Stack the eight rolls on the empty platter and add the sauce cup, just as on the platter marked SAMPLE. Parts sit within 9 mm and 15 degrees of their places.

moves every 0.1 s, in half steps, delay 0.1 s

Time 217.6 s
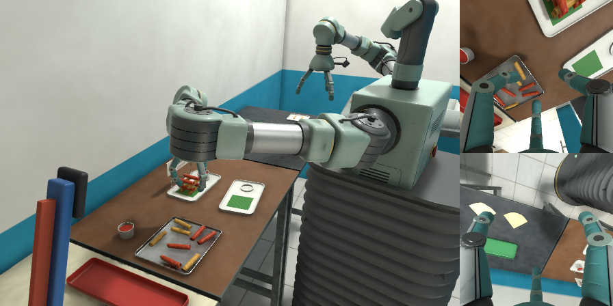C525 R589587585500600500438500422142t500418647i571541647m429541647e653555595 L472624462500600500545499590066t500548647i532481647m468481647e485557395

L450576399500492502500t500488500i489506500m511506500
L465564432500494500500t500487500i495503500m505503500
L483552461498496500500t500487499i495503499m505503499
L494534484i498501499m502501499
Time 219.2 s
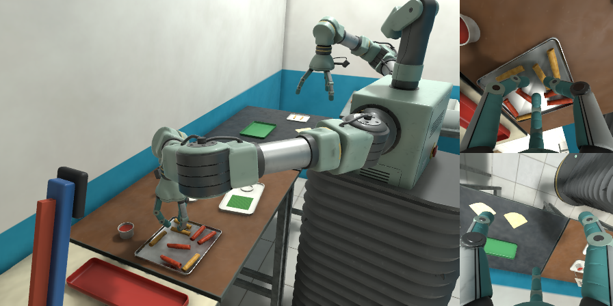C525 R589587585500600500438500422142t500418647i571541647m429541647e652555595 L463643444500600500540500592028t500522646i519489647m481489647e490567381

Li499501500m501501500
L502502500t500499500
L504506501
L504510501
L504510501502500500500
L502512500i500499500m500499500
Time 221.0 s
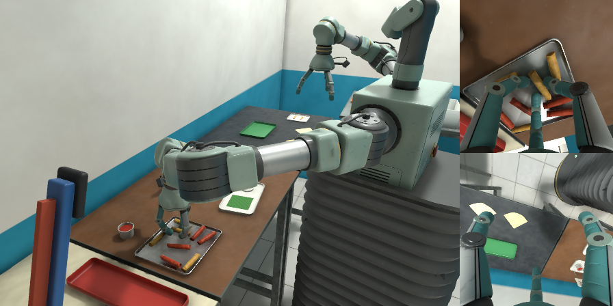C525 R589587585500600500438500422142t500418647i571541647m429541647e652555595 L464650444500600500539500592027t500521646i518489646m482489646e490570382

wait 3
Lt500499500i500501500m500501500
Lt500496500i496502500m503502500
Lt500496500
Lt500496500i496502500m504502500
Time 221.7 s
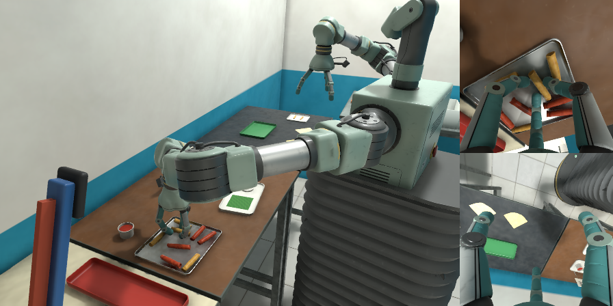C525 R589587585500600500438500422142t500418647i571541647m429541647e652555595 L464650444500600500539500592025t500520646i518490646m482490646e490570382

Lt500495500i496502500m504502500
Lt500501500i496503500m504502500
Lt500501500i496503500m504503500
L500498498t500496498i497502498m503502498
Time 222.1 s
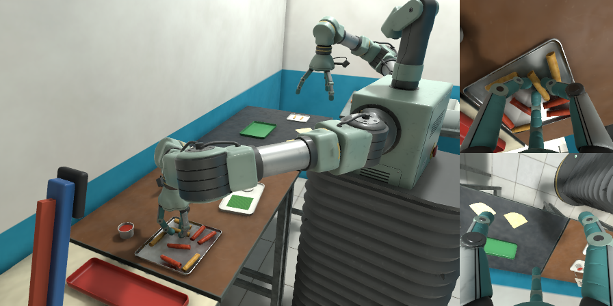C525 R589587585500600500438500422142t500418647i571541647m429541647e652555595 L464650444500600500539500592018t500517647i514491647m486491647e490570382

Lt500494498i497503497m503503497
Lt500493498i497502498m503502498
hold
hold
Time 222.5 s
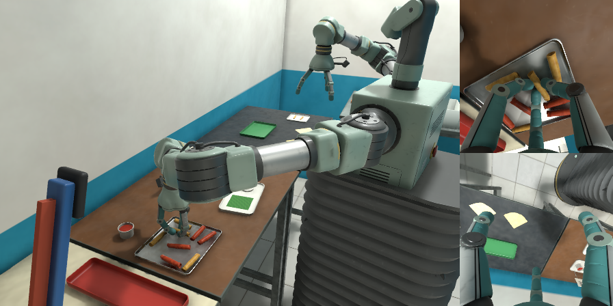C525 R589587585500600500438500422142t500418647i571541647m429541647e652555595 L464650444500600500539500592013t500516647i511493645m489492645e490570382

hold
L502490499
L502478499
L504464501
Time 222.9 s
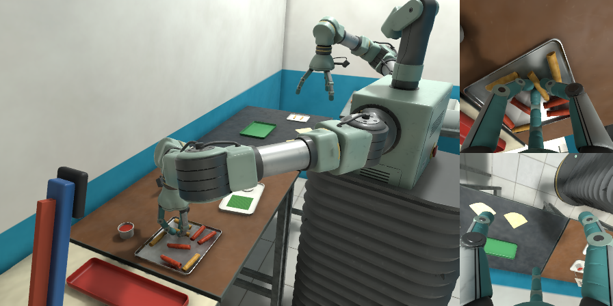C525 R589587585500600500438500422142t500418647i571541647m429541647e652555595 L464650444500600500539500592012t500515646i510492645m490492645e490570382

L509458506500506500500
L521460522500520500500
L538468538498538500500
L554480558500556502500
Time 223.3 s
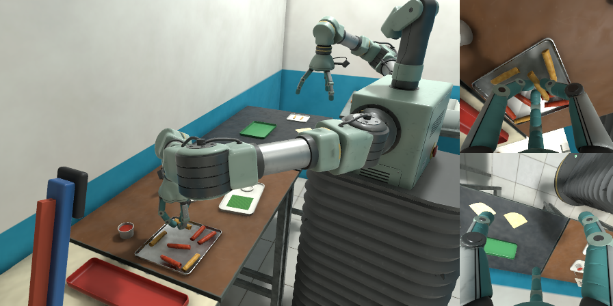C525 R589587585500600500438500422142t500418647i571541647m429541647e652555595 L465643446500600500544500590011t500515646i510492645m490492645e490568381

L567492572500570500500
L575498582500576500500
L579498583498580500500
L579498583500580500500
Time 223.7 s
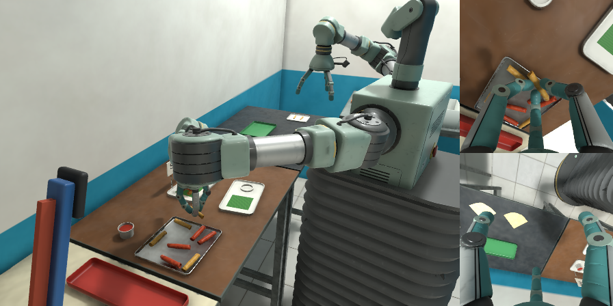C525 R589587585500600500438500422142t500418647i571541647m429541647e652555595 L477641459500600500577500564011t500515646i510492645m490492645e486566391

L577498581500580500500
L577498581500580498500
L575498580500578498500
L568502574500572500500e492488599
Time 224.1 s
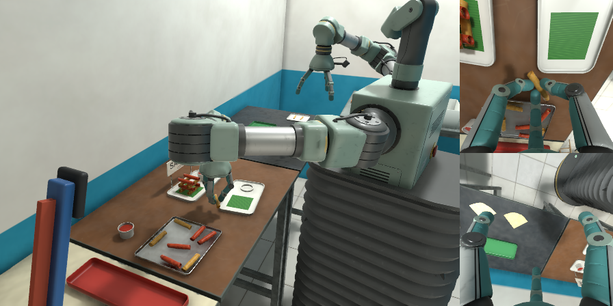C525 R589587585500600500438500422142t500418647i571541647m429541647e652555595 L491641474500600499599501516011t500515646i510492645m490492645e482564407

L559508562500562500500e497492588
L541514541500542500500
L523518522502524499500
L510516509
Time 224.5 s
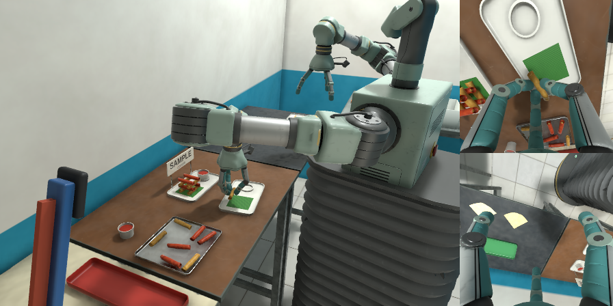C525 R589587585500600500438500422142t500418647i571541647m429541647e653555595 L502643487499600499597500475011t500515646i510492645m490492645e481562424

L502512500
L500506498500500500500
hold
hold
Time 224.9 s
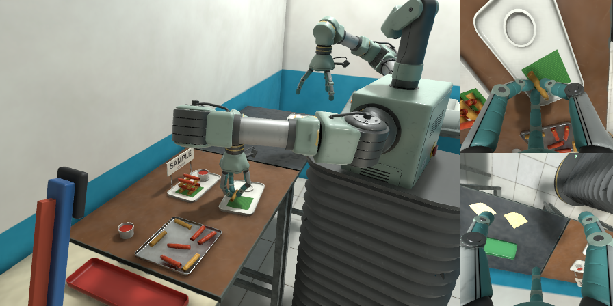C525 R589587585500600500438500422142t500418647i571541647m429541647e653555595 L504646488500600500596500471011t500515646i510492645m490492645e481564425

hold
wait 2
L499498496
hold
hold
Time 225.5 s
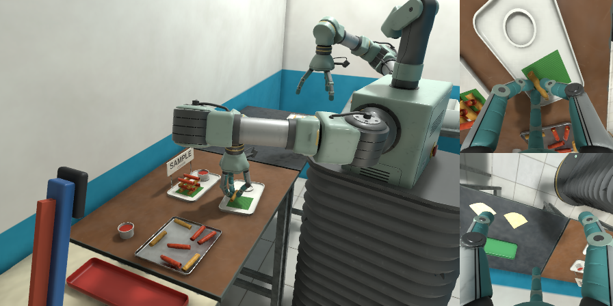C525 R589587585500600500438500422142t500418647i571541647m429541647e653555595 L504646488500600500596500471011t500515646i510492645m490492645e481564425

hold
L501508496
L501516496
L501520496
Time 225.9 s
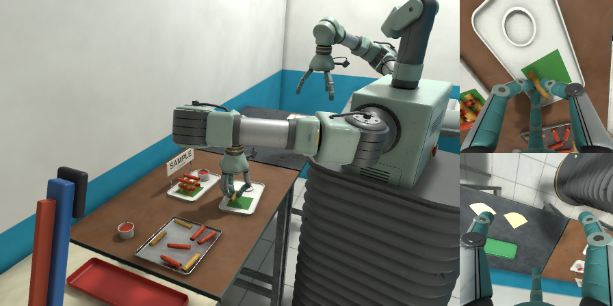C525 R589587585500600500438500422142t500418647i571541647m429541647e653555595 L503647488500600500596500471011t500515646i510492645m490492645e481564425

L500516498
hold
hold
hold
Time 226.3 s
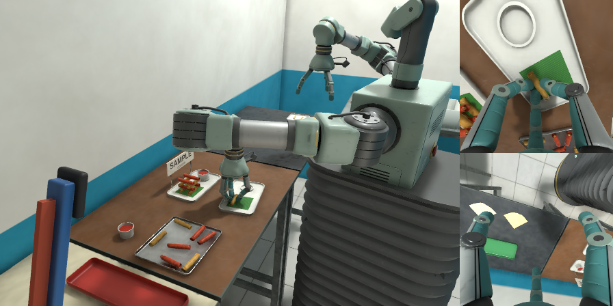C525 R589587585500600500438500422142t500418647i571541647m429541647e653555595 L503650488500600500596500471011t500515646i510492645m490492645e481567426

hold
Lt500499499i501501500m499501500
Lt500503500i506499501m494499501
Lt500506500i509497501m492497501
Lt500506500i509497501m492497501
hold
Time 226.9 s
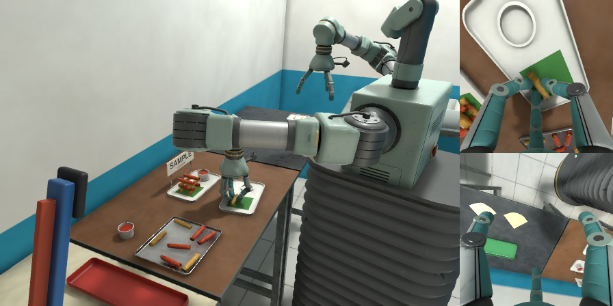C525 R589587585500600500438500422142t500418647i571541647m429541647e653555595 L503650488500600500596500471019t500518646i514491646m486491646e481567426

Li502499500
hold
hold
L500490498
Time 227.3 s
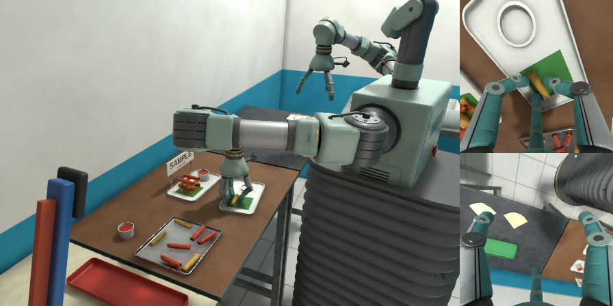C525 R589587585500600500438500422142t500418647i571541647m429541647e653555595 L503650488500600500596500471029t500522646i519489646m481489646e481567426

L500480498
L499466496500496500500
L496458491500492500500
L479460478500478500500
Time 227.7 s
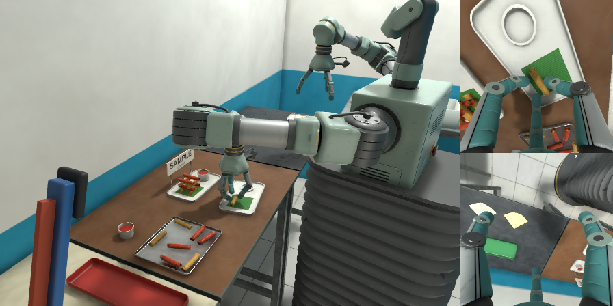C525 R589587585500600500438500422142t500418647i571541647m429541647e653555595 L503646488500600500596500472029t500522646i519489646m481489646e481565425

L460468460500462500500
L437482439500440500500
L421490425502426500500
L413496417500418500500
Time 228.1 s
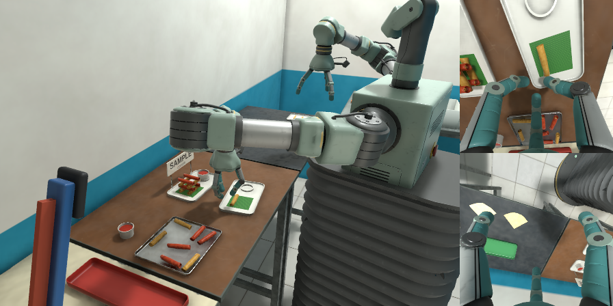C525 R589587585500600500438500422142t500418647i571541647m429541647e653555595 L494641480500600500600500501029t500522646i519489646m481489646e481562416

L412498415500416500500
L411498417500414500500
L413498417500416502500
L421500425500424502500
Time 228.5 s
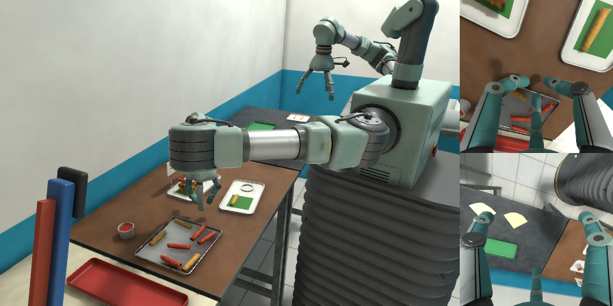C525 R589587585500600500438500422142t500418647i571541647m429541647e653555595 L477641464500600500584500554029t500522646i519489646m481489646e484564398

L434504434500434502500
L456506454500454500500
L474508473500474500500
L490508491
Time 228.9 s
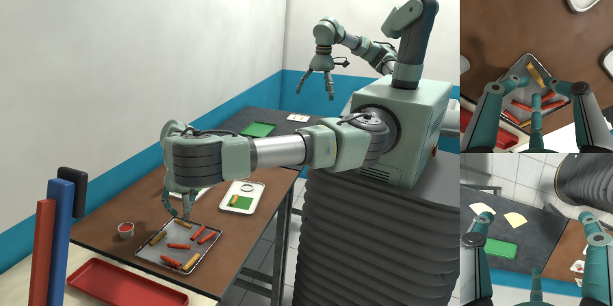C525 R589587585500600500438500422142t500418647i571541647m429541647e653555595 L466642453500600500558500582029t500522646i519489646m481489646e487567388

L499506498
L502502500500500502500
hold
hold
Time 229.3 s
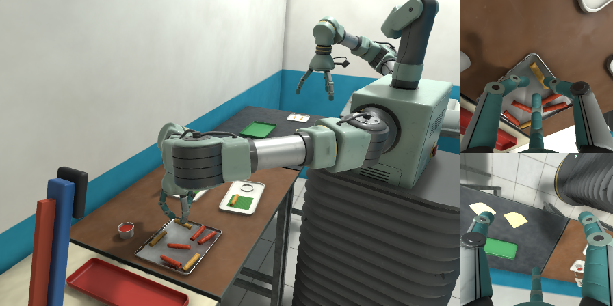C525 R589587585500600500438500422142t500418647i571541647m429541647e653555595 L465643452500600500555500583029t500522646i519489646m481489646e487567387

hold
hold
hold
L504496501
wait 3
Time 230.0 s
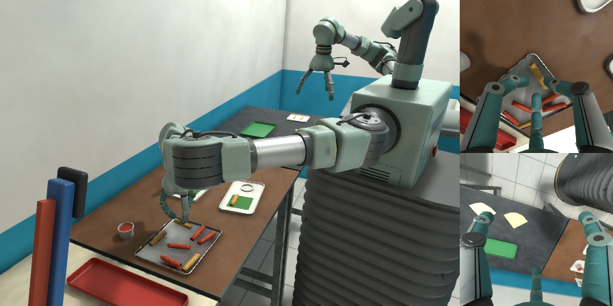C525 R589587585500600500438500422142t500418647i571541647m429541647e653555595 L465643453500600500555500583029t500522646i519489646m481489646e487567388

L502506500
L502516500500498500500
L502524500
L500526498
L500520498
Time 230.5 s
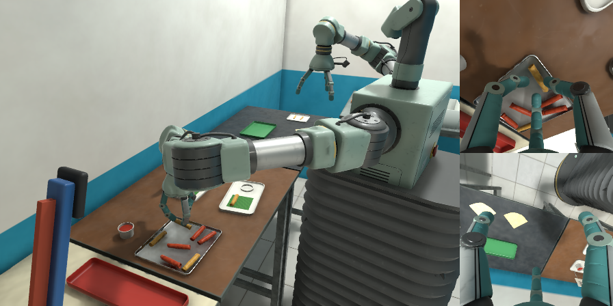C525 R589587585500600500438500422142t500418647i571541647m429541647e653555595 L465646453500600500555500584029t500522646i519489646m481489646e487569388

L499512496
L499506494
L499504494
L499504494
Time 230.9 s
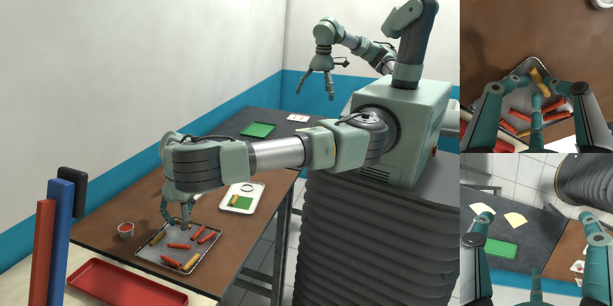C525 R589587585500600500438500422142t500418647i571541647m429541647e653555595 L465649452500600500555500584029t500522646i519489646m481489646e487570388

L499504496
hold
hold
Lt500496500i497502500m503502500
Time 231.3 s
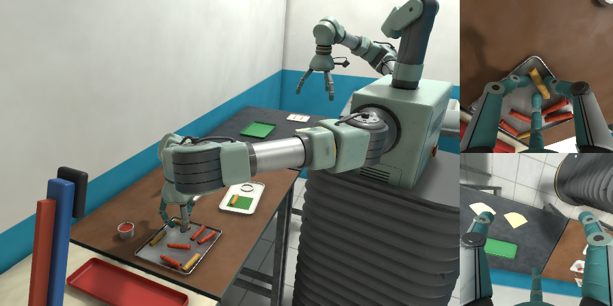C525 R589587585500600500438500422142t500418647i571541647m429541647e653555595 L464650452500600500555500584029t500522646i519489646m481489646e487570388

Lt500494500i496502500m504502500
Lt500496499i495502498m505503498
Lt500497499i495503498m505503498
Lt500497498i495503498m505503498
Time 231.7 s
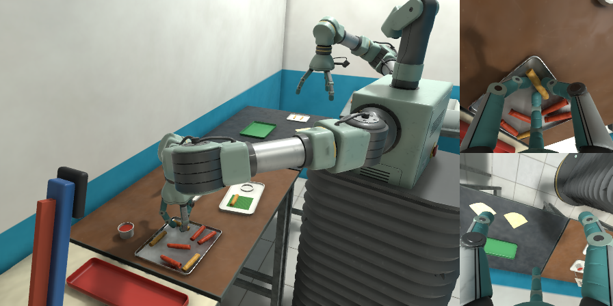C525 R589587585500600500438500422142t500418647i571541647m429541647e653555595 L464650452500600500555500584020t500518646i515491646m485491646e487571388

Lt500497499i497502499
hold
hold
L502488499
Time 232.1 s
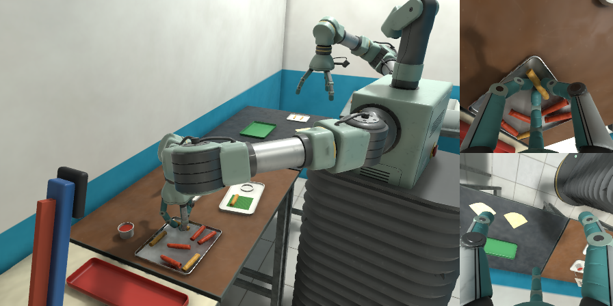C525 R589587585500600500438500422142t500418647i571541647m429541647e653555595 L464650452500600500555500584015t500517646i512492645m488492645e487571388

L502478500
L504464501500502500500
L509456504500506500500
L527460517500520500500
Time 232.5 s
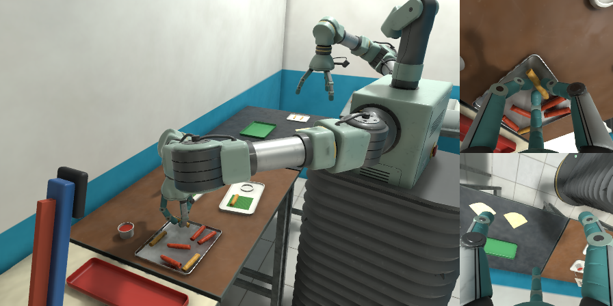C525 R588587585500600500438500422142t500418647i571541647m429541647e653555595 L465646452500600500555500583014t500517646i512492645m488492645e487569388

L548468530500536500500
L573482549500554500500
L589490559500566500500e484486548
L597496567500574500500e482484568
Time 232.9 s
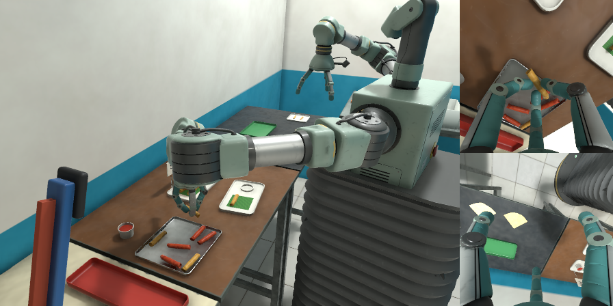C525 R589587585500600500438500422142t500418647i571541647m429541647e653555595 L474641459500600500575500566014t500517646i512492645m488492645e486566390

L599498567500578500500
L601500568500578498500
L601496566500576498500
L599498565500574498500
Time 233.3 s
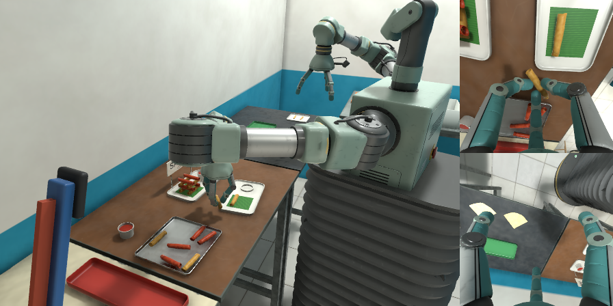C525 R589587585500600500438500422142t500418647i571541647m429541647e652556595 L493641472500600500598500521014t500517646i512492645m488492645e483564402

L592500561500572500500
L575504549500558500500
L556508534500542500500
L531516518500522498500
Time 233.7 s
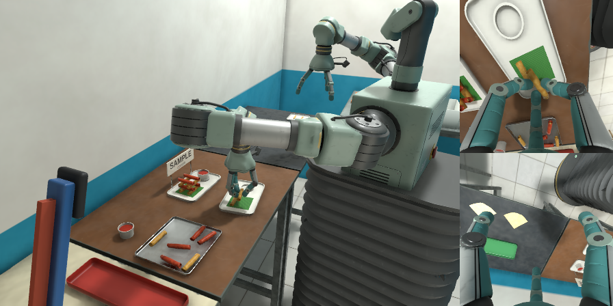C525 R589587585500600500438500422142t500418647i571541647m429541647e652556595 L509642483499600500598501478014t500517646i512492645m488493645e481562420

L513524505500510498500
L502530499
L500530498
L500522498
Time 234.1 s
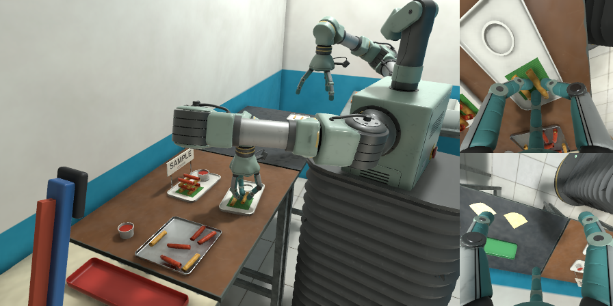C525 R589587585500600500438500422142t500418647i571541647m429541647e652556595 L512647484500600499596500471014t500517646i512492645m488493645e481565425

L500514498
L500506498
L500502498
hold
